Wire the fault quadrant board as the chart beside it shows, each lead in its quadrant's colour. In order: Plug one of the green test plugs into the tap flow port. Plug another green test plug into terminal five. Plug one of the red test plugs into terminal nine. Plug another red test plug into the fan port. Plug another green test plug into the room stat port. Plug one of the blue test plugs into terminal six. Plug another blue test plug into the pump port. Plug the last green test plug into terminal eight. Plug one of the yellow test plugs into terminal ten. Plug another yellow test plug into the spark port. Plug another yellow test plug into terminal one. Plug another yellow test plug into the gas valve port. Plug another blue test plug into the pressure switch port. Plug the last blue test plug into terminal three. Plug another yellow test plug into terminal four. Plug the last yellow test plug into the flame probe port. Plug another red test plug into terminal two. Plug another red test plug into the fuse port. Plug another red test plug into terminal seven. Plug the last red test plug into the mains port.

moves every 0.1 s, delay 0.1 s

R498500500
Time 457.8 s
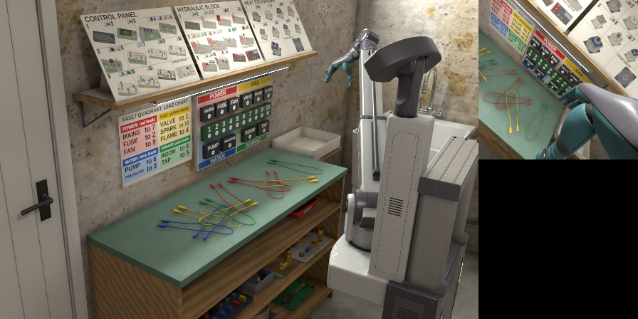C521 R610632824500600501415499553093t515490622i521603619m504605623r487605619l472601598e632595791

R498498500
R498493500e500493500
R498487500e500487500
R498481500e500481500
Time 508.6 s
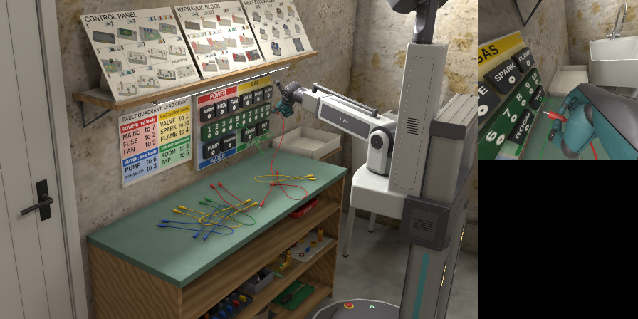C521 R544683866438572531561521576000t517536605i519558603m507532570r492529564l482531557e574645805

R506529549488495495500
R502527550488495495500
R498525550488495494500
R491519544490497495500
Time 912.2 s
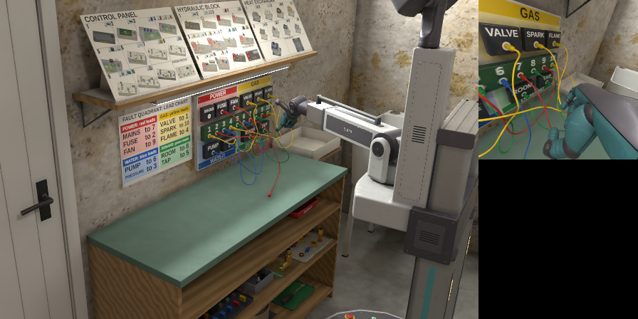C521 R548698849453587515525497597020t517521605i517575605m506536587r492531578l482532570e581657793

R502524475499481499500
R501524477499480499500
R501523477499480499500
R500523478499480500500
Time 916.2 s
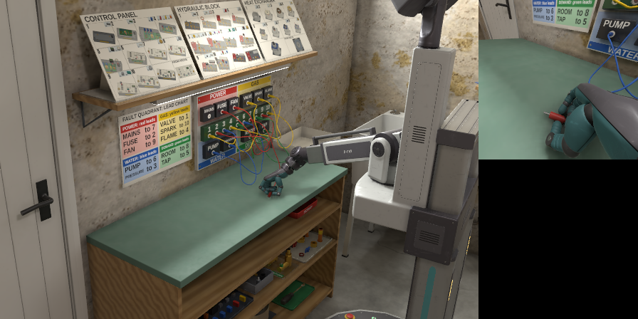C521 R536755785488587451404502528002t517532602i519562603m506535585r491531577l482532569e582703785

R500502501t500502501i500496500
R499504501t500503501i500496500
R499505500t500504500i501495499
R499506500t500504500i501495499
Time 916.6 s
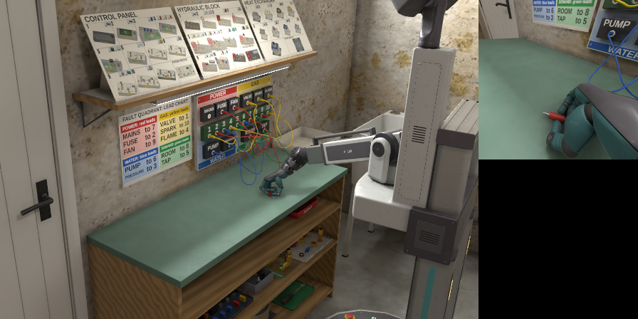C521 R536756785488587452404502528000t518533604i519560604m507536587r491532578l482533571e582704785

R500506500t500503499i501497499l501500500
Rt501511495i502491494m500499496r500499496l501499497
R499505500t501517491i503485489m500498496l502499496
R499503500t501519489i503483487m500498496r500499496
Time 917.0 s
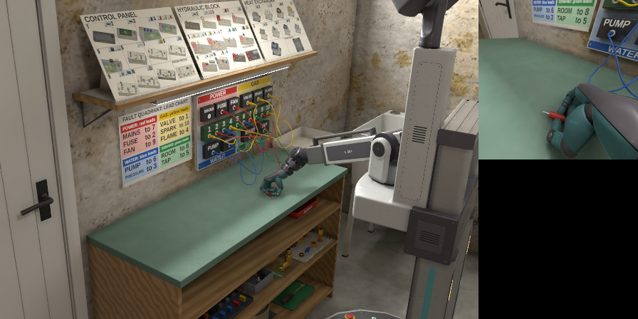C521 R536756785488587452404502528000t519535603i520558603m507536586r492532577l482532570e582704785

Ri503483488m500498496r500499496l502500496
Rm500498496r500499496l501499496
Rm500499496r500499496l501499496
Rm500499496r500499496l501499496
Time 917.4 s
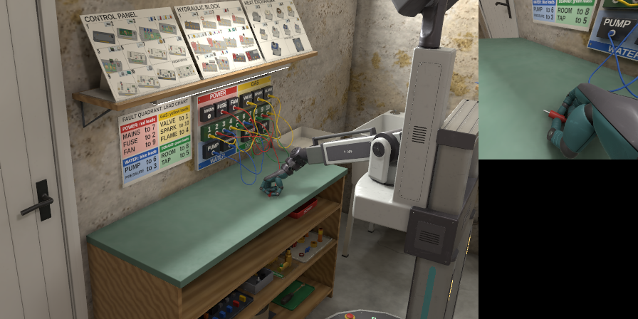C521 R536756785488587452404503528000t519536604i519557602m507534580r492530573l483531564e582704785

R499502499t500516490i503485491m500499496r500499496l501500496
R499499499t500513492i503488493m500499496r500499496
R499493500t500511494i502489494m500499496r500499496l500500497
R499482500500500499500t500508495i502491495m500499496r500500496
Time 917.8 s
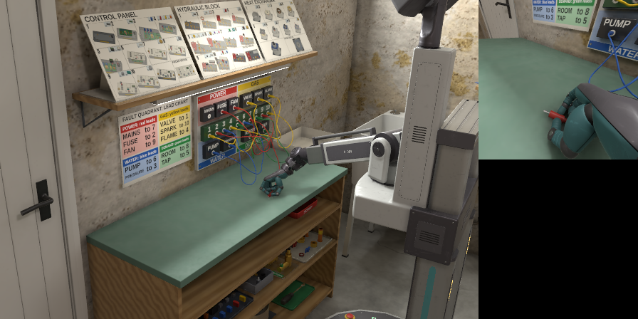C521 R536756785489587452404503528000t519536604i519557603m507532576r492529569l483530559e582704785

R499472500500502498500t500504497i501495498m500500496r500500496l500500498
R499462500499506497500t500502497i500496498l501501500
R499454499499510495500t500503497m500501500l501501501
R499448499499513494500i500494497
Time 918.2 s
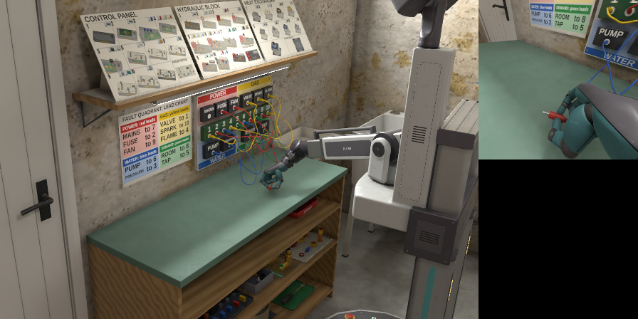C521 R536745785489587452405505531000t518536605i519558604m507532571r492529565l483531557e582693783

R498446499499515493500i501494496m500501500
R496445499500515493500t500504497i501493496m500500499r500500498
R494446499502515493500t501505497
R492446501503515494500m500500499l501500500
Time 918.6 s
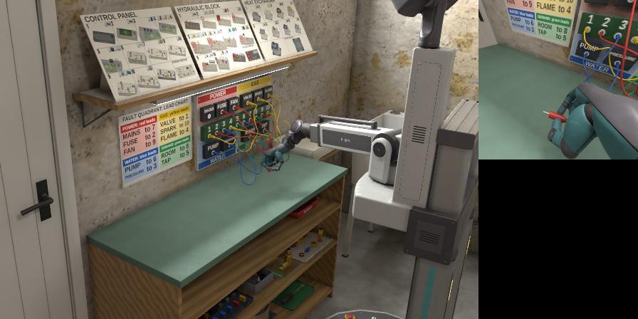C521 R535722784488588454414514550000t518536605i519558604m507533571r492529565l483531557e581672776

R489447502504516495500
R486450504506516496500
R484454505508517497500
R482460506509517498500
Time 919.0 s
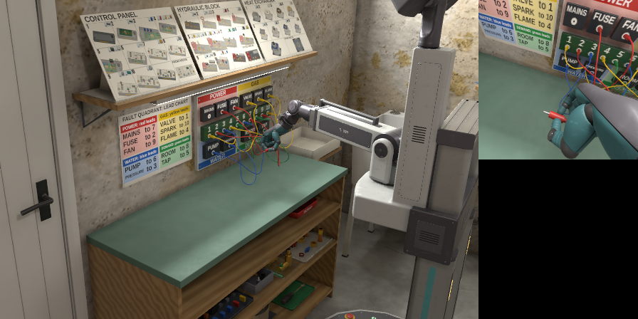C521 R531699785485592463430517569000t519536605i519558604m507533570r492529565l484531557e577652768

R481466507509516499500
R480472508510516499500
R479476509510516500500
R479480510511516501500
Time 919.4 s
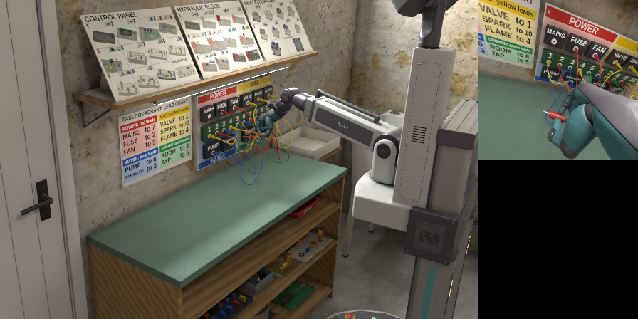C521 R523684788480596480449508586000t519536605i519558604m507533570r492529564l484531557e568639760

R478484510511516501500
R478488510511515501500
R478490511511515502500
R478492511511516502500
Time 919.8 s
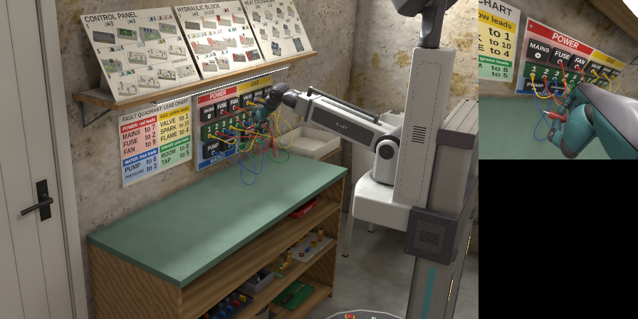C521 R514677793477597500470493595000t519536605i519558604m507533570r492529564l484531557e557636754

R478494511511516502500
R478496512511516502500
R478498512510516503500
R478500512510516503500
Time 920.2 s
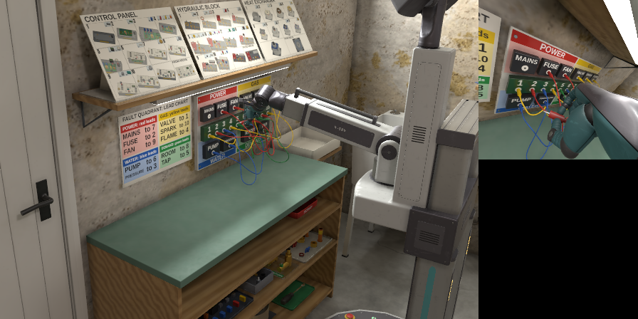C521 R505673798476595520493477597000t519536605i519558604m507533570r492529564l484531557e544637750

R478500512510516503500t500504497
R477501512510516503500
R477502512510516503500t500505497
R478504513510516504500
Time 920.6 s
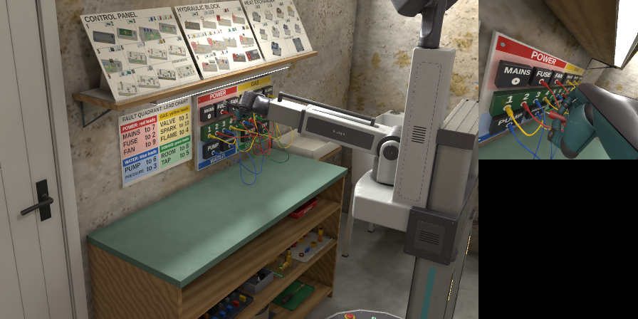C521 R496673804479590539517464592000t519536605i519558604m507533570r492529564l484531557e528642748

R478505513509516504500
R478506513509516504500
R477505513508516504500t500504497
R476505514507513503500i501494497l500500501
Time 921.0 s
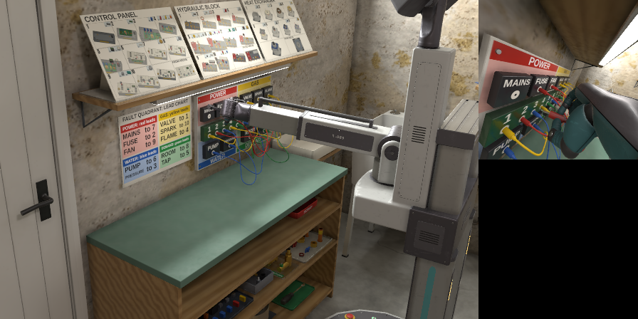C521 R487675809485582555540454579000t518536605i519558604m507533570r492529564l484531557e509649749

R477504516505509502500t501504497
R481502515i502493496
R486501512
R492500507i501494496
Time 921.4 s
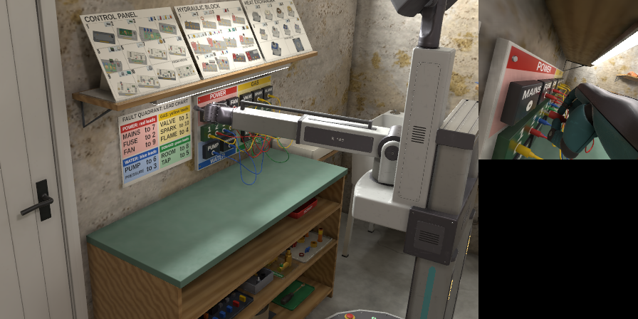C521 R477676815491577563552450569000t519536605i519558604m507533570r492529564l483531557e494653754

Rt500502499i500496498m500500501l501500501
Rm500500504r499501501l501500503
Rm500500505r499501502l500500505
Rm500501505r499501503l500500505
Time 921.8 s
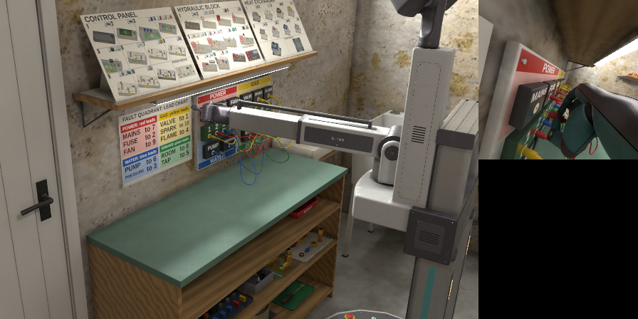C521 R475676817491577563552450569000t519535605i519558604m507533571r492529565l483531557e492653756

Rm500501504l500500504
hold
R501500502
hold
